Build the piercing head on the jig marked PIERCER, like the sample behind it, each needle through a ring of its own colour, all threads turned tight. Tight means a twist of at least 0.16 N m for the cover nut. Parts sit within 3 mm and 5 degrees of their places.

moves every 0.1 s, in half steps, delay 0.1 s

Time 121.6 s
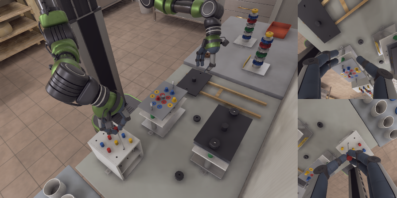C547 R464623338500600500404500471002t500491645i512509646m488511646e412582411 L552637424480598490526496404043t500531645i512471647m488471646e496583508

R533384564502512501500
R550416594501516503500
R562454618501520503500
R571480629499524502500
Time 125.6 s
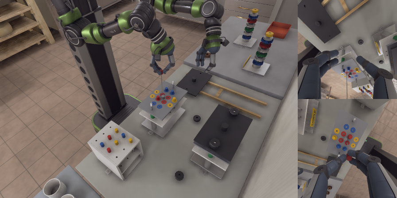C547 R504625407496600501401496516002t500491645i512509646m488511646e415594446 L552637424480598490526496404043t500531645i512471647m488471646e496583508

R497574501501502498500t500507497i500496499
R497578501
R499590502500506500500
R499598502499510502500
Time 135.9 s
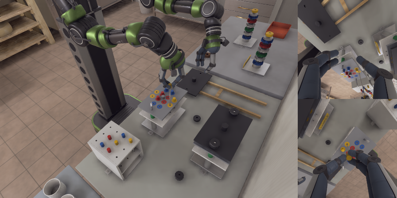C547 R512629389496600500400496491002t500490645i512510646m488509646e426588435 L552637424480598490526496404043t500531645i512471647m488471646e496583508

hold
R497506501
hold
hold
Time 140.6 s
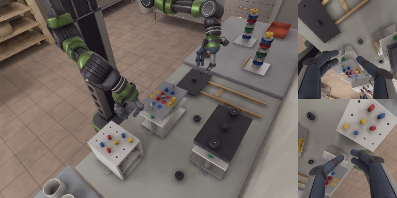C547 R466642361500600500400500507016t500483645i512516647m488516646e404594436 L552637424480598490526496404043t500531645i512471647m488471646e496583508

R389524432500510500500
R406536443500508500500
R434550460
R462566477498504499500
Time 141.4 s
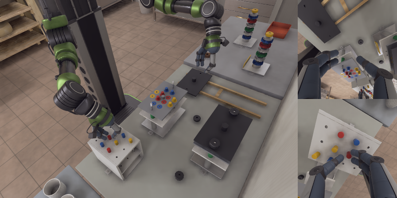C547 R448657350500600500401500512016t500483645i512516647m488516646e400594432 L552637424480598490526496404043t500531645i512471647m488471646e496583508

hold
hold
hold
hold
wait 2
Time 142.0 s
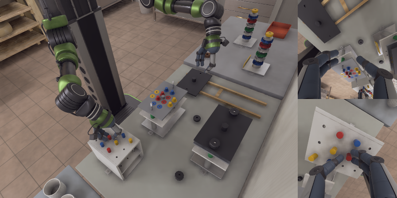C547 R449658350500600500401500512016t500483645i512516647m488516646e400594433 L552637424480598490526496404043t500531645i512471647m488471646e496583508

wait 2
R499496502t500504500i500495500m500496500
R501494503
Rt500504500i500495500m500496500
R499490504t500505500i500495500m500495500
R499470504i500495500
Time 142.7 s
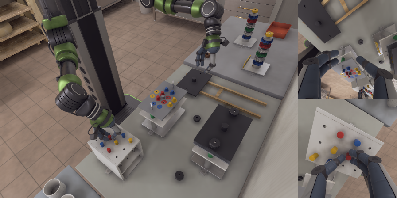C547 R449658350500600500401500512007t500487645i512511647m488512646e400594433 L552637424480598490526496404043t500531645i512471647m488471646e496583508

R499442504t500499500i500497500m500495500
R499404502t500502499i500497499m500499499
R499374502t500506497i500496497m500497498
R499354502t500510496i500494497m500496498
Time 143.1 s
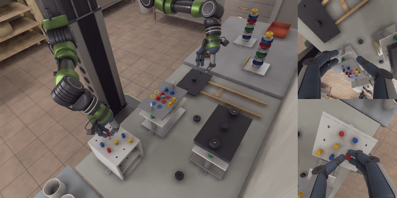C547 R449649350500600500401500512005t500487646i512509647m488510647e399594433 L552637424480598490526496404043t500531645i512471647m488471646e496583508

R499346504m500495498
R499346504
R503352508502498501500m500494498
R523378524502490501500
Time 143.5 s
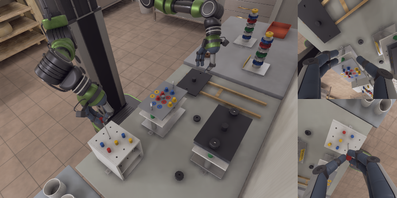C547 R449623350501600499401501512002t500490645i512508646m488510646e401593429 L552637424480598490526496404043t500531645i512471647m488471646e496583508

R546408543501482503500
R576438565499472502500
R597456584499464502500
R610466593499458502500
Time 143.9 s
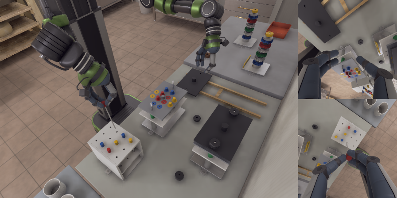C547 R456611356500600499400500503002t500490645i512508646m488510646e404592427 L552637424481598490526496404043t500531645i512471647m488471646e496583508

R617470598499456502500
R618470600499456502500
R618472600499456502500
R616472600499456502500
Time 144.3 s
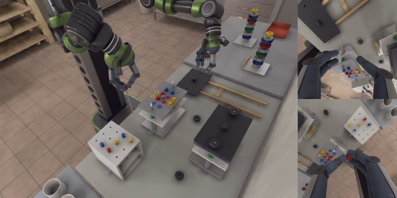C547 R477606373498600498403498476002t500490645i512508646m488510646e413590429 L552637424480598490526496404043t500531645i512471647m488471646e496583508

R616474600499456502500
R616484600501456503500
R613502596501456503500
R595540583501464503500
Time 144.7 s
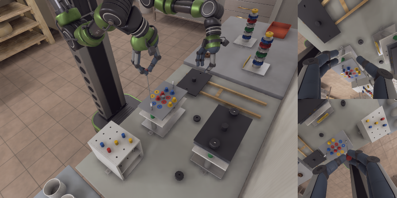C547 R495604387497600498411496454002t500490645i512508646m488510646e423587430 L552637424481598490526496404043t500531645i512471647m488471646e496583508

R574576564499472502500
R545592540500482500500
R522586521
R505558508
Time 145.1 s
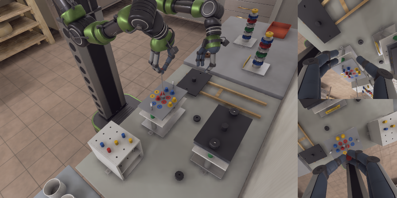C547 R505616395496600497418495443002t500490645i512508646m488510646e425587433 L552637424480598490526496404043t500531645i512471647m488471646e496583508

hold
hold
R499502502
hold
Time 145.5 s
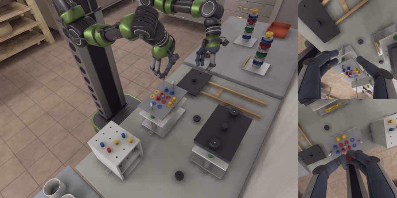C547 R505620395496600497418495443002t500490645i512508646m488510646e424588434 L552637424480598490526496404043t500531645i512471647m488471646e496583508

Rm500493497
hold
R497502503
R494506504
R494508504
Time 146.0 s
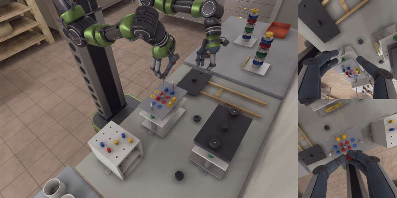C547 R505620396496600497418496443002t500490645i512508646m488510646e424588434 L552637424480598490526496404043t500531645i512471647m488471646e496583508

R497508503
R497512501
R499514502
R497512501
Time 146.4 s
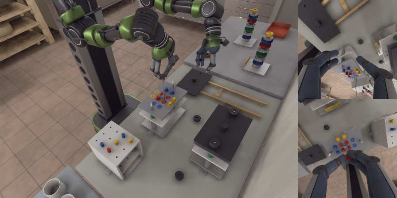C547 R505621396496600497418495443002t500490645i512508646m488510646e424588434 L552637424480598490526496404043t500531645i512471647m488471646e496583508

hold
hold
hold
hold
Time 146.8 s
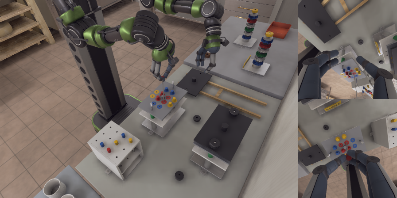C547 R505623396496600497418495443002t500490645i512508646m488510646e423589435 L552637424480598490526496404043t500531645i512471647m488471646e496583508

hold
R500516500
R500536500501500498500
R498556499
R498566499
R498572499
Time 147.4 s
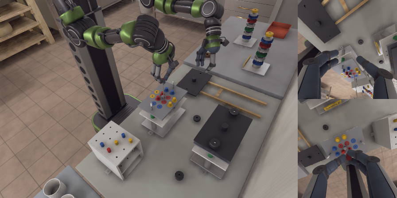C547 R505629396497600498418496443002t500490645i512508646m488510646e422589435 L552637424480598490526496404043t500531645i512471647m488471646e496583508

R500578500500500500500
R499590502
R499598502499500502500
R499594502
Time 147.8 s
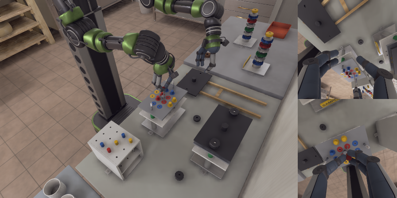C547 R505641395497600498418496443002t500490645i512508646m488510646e422590436 L552637424480598490526496404043t500531645i512471647m488471646e496583508

R499580502
R499558502
R497540501
R497524501
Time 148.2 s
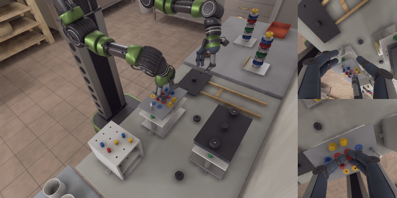C547 R505654395496600498418495443002t500490645i512508646m488510646e422589436 L552637424480598490526496404043t500531645i512471647m488471646e496583508

hold
hold
hold
R499498502
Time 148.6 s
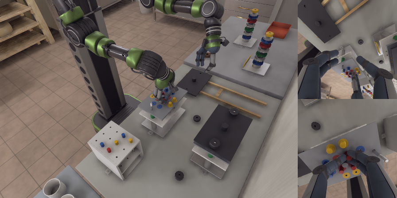C547 R505656395496600498418495443002t500490645i512508646m488510646e422589436 L552637424480598490526496404043t500531645i512471647m488471646e496583508

hold
Rt500505498i500497499m500494497
Rt500502499i500499499m500498499
Rt500499500i500501500m500501500
Rt500498500i500502500m500502500
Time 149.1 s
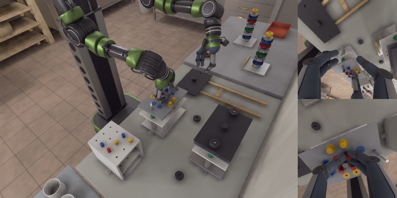C547 R505656395496600498418495443003t500489645i512509646m488510646e422589436 L552637424480598490526496404043t500531645i512471647m488471646e496583508

R497500501t500497500i500503500m500503500
hold
Ri500502500m500502500
Ri500502500m500501500
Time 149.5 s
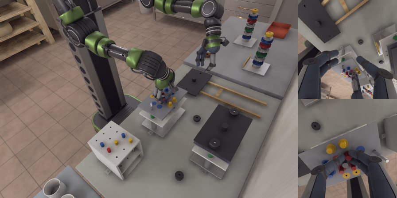C547 R505657395496600497418495443010t500486645i512513646m488514646e422589436 L552637424480598490526496404043t500531645i512471647m488471646e496583508

R499498502t500499500i500502500
R499494502i500502500
R499486502
R497464501
R494440498t500498500i500502500m500502500
R485410484500502500500
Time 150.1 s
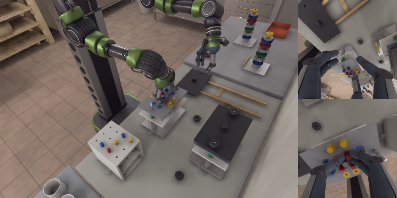C547 R505654395496600497418495443012t500485645i512514646m488514646e422590436 L552637424480598490526496404043t500531645i512471647m488471646e496583508

R471396463
R451410432501504498500
R432440408501506498500
R418476388503508499500
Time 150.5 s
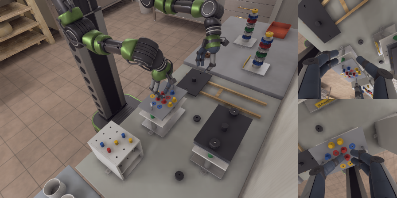C547 R501640389497600498417496444015t500484645i512516646m488516646e420590433 L552637425480598490526496404043t500531645i512471647m488471646e496583508

R411500379503508499500
R411514374503508497500
R409520374501508496500
R411522374
